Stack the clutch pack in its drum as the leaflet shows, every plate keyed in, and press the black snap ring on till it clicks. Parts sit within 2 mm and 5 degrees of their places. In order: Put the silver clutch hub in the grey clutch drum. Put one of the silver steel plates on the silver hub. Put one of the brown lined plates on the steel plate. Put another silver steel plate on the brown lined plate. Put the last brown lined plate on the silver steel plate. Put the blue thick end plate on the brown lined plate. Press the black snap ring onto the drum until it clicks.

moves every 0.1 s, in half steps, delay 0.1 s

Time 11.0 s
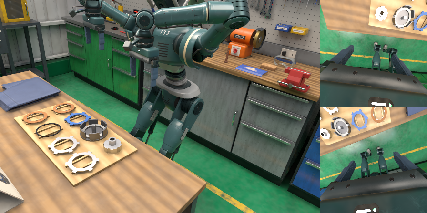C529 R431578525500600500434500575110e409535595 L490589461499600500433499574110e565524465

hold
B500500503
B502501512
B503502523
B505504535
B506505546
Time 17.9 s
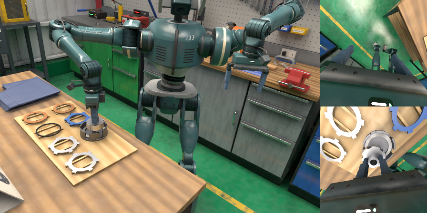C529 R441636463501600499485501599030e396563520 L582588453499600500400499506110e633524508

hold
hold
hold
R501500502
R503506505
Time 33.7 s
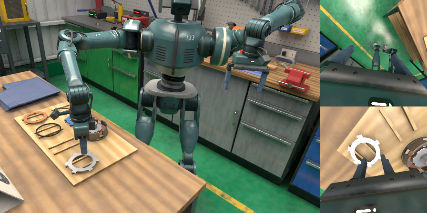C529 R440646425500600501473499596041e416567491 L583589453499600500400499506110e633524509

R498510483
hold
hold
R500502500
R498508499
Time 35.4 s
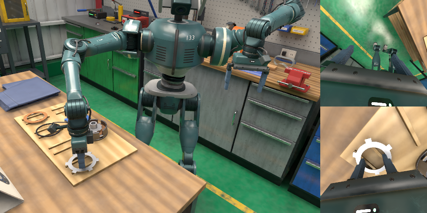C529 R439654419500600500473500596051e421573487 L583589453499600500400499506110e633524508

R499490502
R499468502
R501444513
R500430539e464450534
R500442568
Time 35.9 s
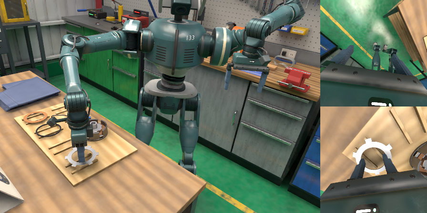C529 R439646422500600500473500596051e419570488 L583589453499600500400499506110e633524508

R500472591
R498496605
R499500610
R501500610
R500502608
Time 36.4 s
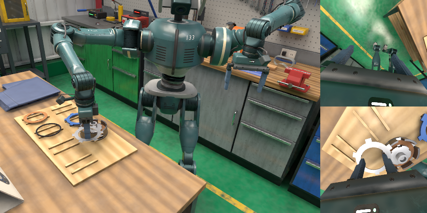C529 R439641447500600499473501596051e403563506 L583589453499600500400499506110e633524508

R500502593
R501502573e477504554
R500500546
R501500519
hold
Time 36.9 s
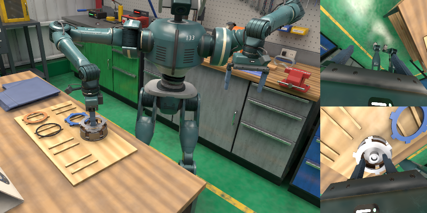C529 R439641466500600499473501596051e395565522 L583589453499600500400499506110e633524508

hold
hold
hold
R498512499
R498524499
R500526500
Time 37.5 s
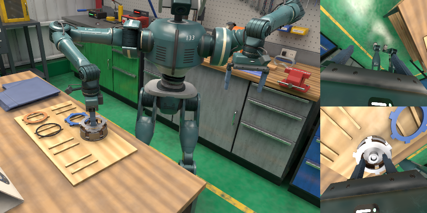C529 R439642466500600500473500596051e395565522 L583588453499600500400499506110e633524509

R500520500
R500516500
R500514500
hold
hold
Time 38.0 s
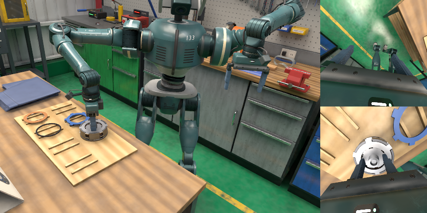C529 R439648466500600500473500596051e395566521 L583588453499600500400499506110e633524509

R500500500
hold
R500500500500500500490
R500500500500500500490
hold
hold
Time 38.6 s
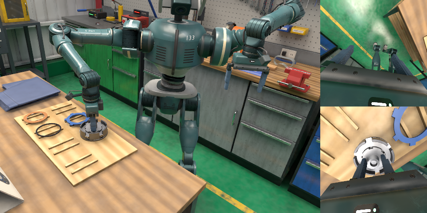C529 R439648466500600500473500596041e395566521 L583588453499600500400499506110e633524509

R500494500
R500472500
R493452502
R457456513
R421472524
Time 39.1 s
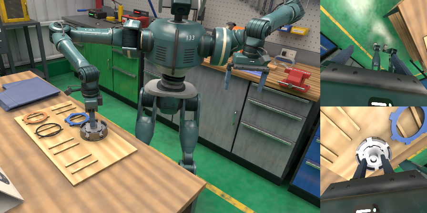C529 R438641467500600499472501596041e395566523 L583589453499600500400499506110e633524508

R399488528
R392498531
R392500531
R392500533
R392500531
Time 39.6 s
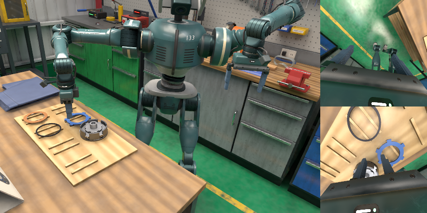C529 R410639474501600500473501596041e390572544 L583589453499600500400499506110e633524509

R392502533
R394508531
R394518531
R397530530499498502500e504510518
R403538528e504510507
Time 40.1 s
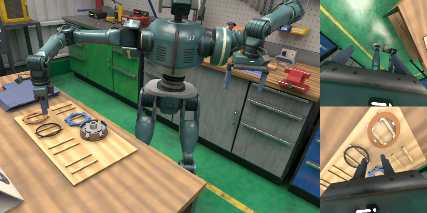C529 R382642483501600500473500596041e390576556 L583589453499600500400499506110e633524509

R421536522
R444530516
R473518509
hold
R499500498
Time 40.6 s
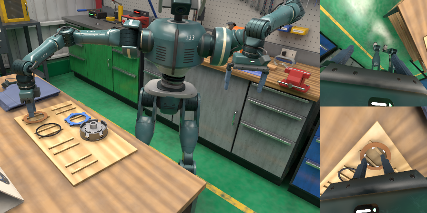C529 R367649487500600500472500596041e390577556 L583589453499600500400499506110e633524508

hold
hold
R507512506
R511524511500502500500
R510528509
R505522504
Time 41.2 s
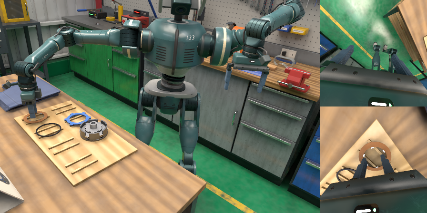C529 R368652488500600500472500596041e390577557 L583589453499600500400499506110e633524508

R502512501
hold
hold
R500502500500500500513
hold
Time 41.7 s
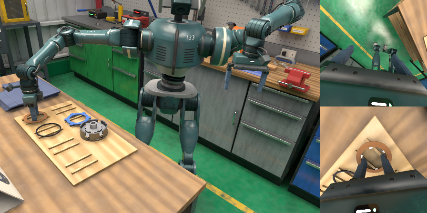C529 R368654489500600500473500596041e390577556 L583589453499600500400499506110e633524508

hold
hold
R499490502
R502468501
R525454490
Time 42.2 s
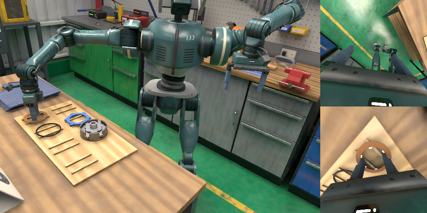C529 R368653489500600500473500596051e390577557 L583589453499600500400499506110e633524508

R562456479
R587466470
R598478469
R602484468
R605486466501500498500
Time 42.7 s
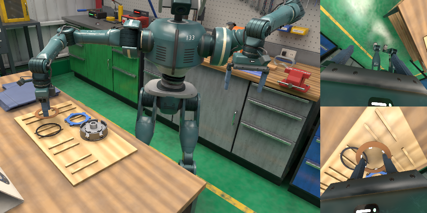C529 R387644483499600500473500596051e390576557 L583588453499600500400499506110e633524508

R605488466
R605490466
R603492466
R605496466
R604500468
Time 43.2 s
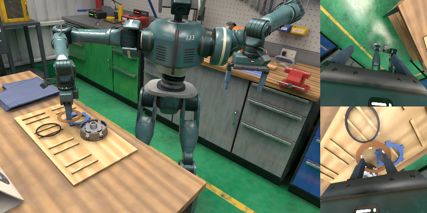C529 R415641474500600500473500596051e390572544 L583588453499600500400499506110e633524508

R602500468
R589500470e519478422
R570500478
R543500487
hold
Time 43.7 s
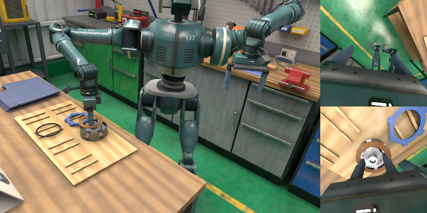C529 R438641467500600500473500596051e394567525 L583589453499600500400499506110e633524508

R502500499
hold
hold
R500512500
R500524500
R500526500
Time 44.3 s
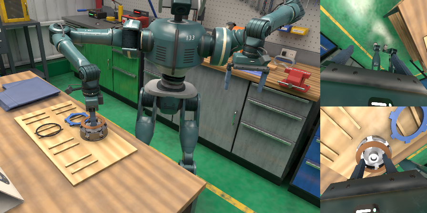C529 R439642466500600500473500596051e394567523 L583588453499600500400499506110e633524509

R500522500
R500518500
R500514500
hold
hold
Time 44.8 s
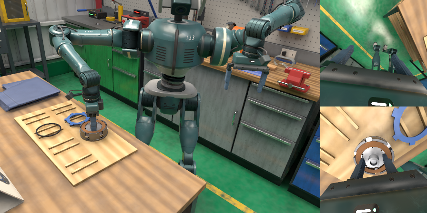C529 R439648466500600500473500596051e395569521 L583588453499600500400499506110e633524508

R500500500
hold
R500500500500500500490
hold
hold
hold
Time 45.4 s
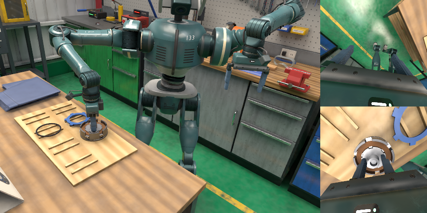C529 R439648466500600500473500596041e395569521 L583589453499600500400499506110e633524508

R500496500
R500478500
R496460505
R475458522
R453468543
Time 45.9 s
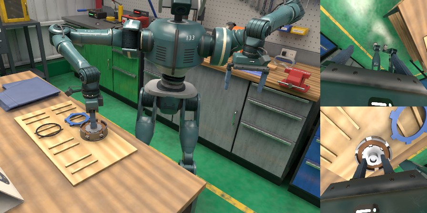C529 R438642467500600500473500596041e394568523 L583589453499600500400499506110e633524508

R436492559
R431514564
R431532564
R436538559
R450534548
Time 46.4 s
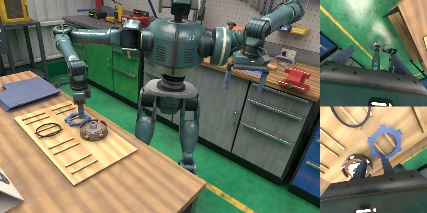C529 R421644483500600499473501596041e390573546 L583589453499600500400499506110e633524508

R464524534
R481512518
R494504507
hold
hold
R501514502
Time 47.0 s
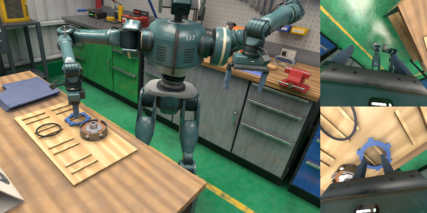C529 R415648489500600500473500596041e390576557 L583589453499600500400499506110e633524508

R503526505
R503526505
R501518502
R500510500
hold
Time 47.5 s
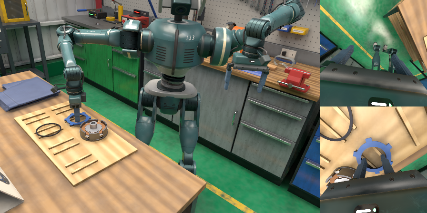C529 R415653490500600500473500596041e390576556 L583588453499600500400499506110e633524508

hold
hold
R500500500500500500512
hold
hold
hold
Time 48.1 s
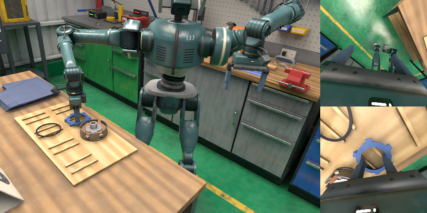C529 R415654490500600500473500596050e390576556 L583588453499600500400499506110e633524508

R500488500
R500468500
R509446490
R526434474
R546446454
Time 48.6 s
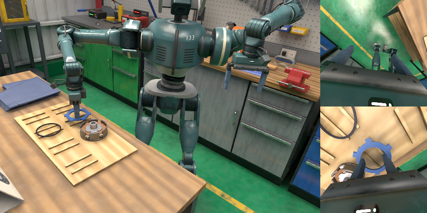C529 R417646488500600500473500596051e390576557 L583588453499600500400499506110e633524508

R562472438
R571494428e506468388 Le502500501
R574500427e516466382
R563500436e521472400
R549502455e519484431
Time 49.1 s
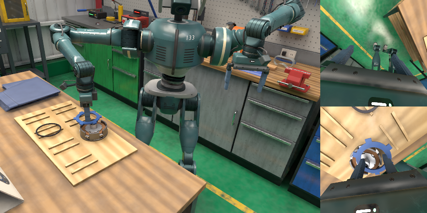C529 R434641471500600500473500596051e391569533 L583589453499600500400499506110e633524508

R528500472
R512498487
hold
hold
R500512500
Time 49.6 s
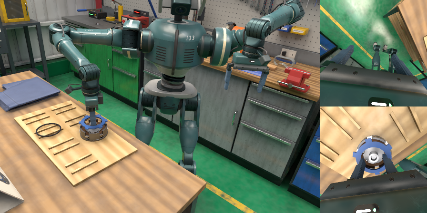C529 R439641466500600500473500596051e394567523 L583588453499600500400499506110e633524508

R500524500500502500500
R499528502
R498522501
R500518500
R500514500
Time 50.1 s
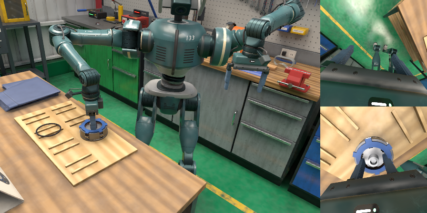C529 R439646466500600500474500596051e395568522 L583588453499600500400499506110e633524508

R500508500
hold
hold
R500498500500500500490
R500498500500500500490
R500500500500500500490
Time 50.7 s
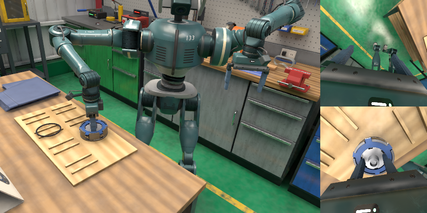C529 R439648466500600500474500596049e395569521 L583589453499600500400499506110e633524508

hold
R500488500500500500503
R500464500
R479454501
R442462499
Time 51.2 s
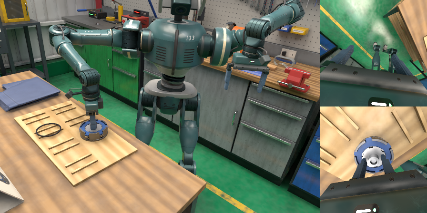C529 R439645466500600500474500596042e395568522 L583589453499600500400499506110e633524508

R412478497
R400492495
R395504496500498500500
R395514496e496502530
R397524497
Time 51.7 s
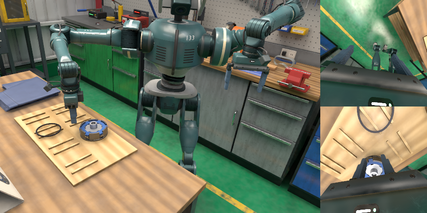C529 R417640465501600500473500596042e391570534 L583589453499600500400499506110e633524508

R400532495
R414536497
R434530499499500502500
R459520497
R482508499
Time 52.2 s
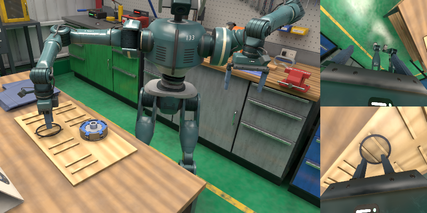C529 R394647465501600500473500596042e391571536 L583589453499600500400499506110e633524508

hold
hold
hold
R503516503500500500517
R504530507
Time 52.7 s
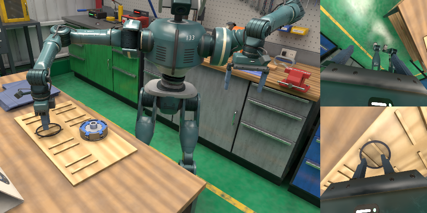C529 R391648465500600500473500596042e391571536 L583589453499600500400499506110e633524508

R502530507
R501522502
R500512500
hold
hold
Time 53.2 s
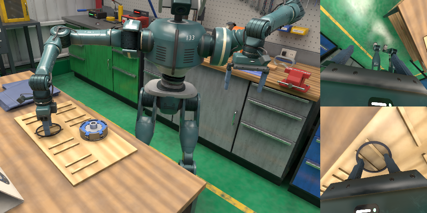C529 R392654466500600500473500596059e391572535 L583588453499600500400499506110e633524508

R500502500500500500511
hold
hold
hold
R499498502
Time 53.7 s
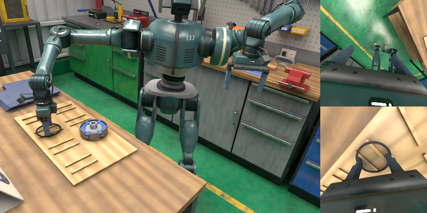C529 R392654465500600500473500596068e391572535 L583589453499600500400499506110e633524508

R499478502
R504454499
R527436499
R554436500
R581458499
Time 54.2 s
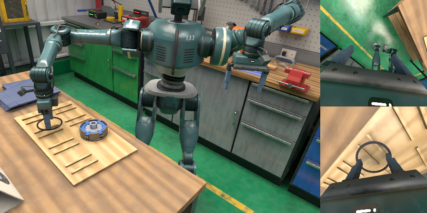C529 R396644466500600500473500596068e391571538 L583588453499600500400499506110e633524508

R599486500
R610500501e505488472
R612502501e509482461
R610500501e511486453
R603502503e514490450
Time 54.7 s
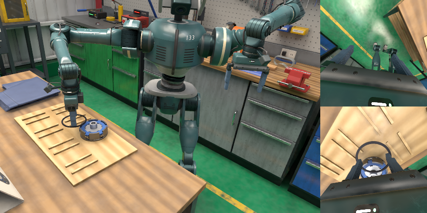C529 R423641466500600500473500596068e392569533 L583589453499600500400499506110e633524508

R584502502
R560502502
R531500500
hold
hold
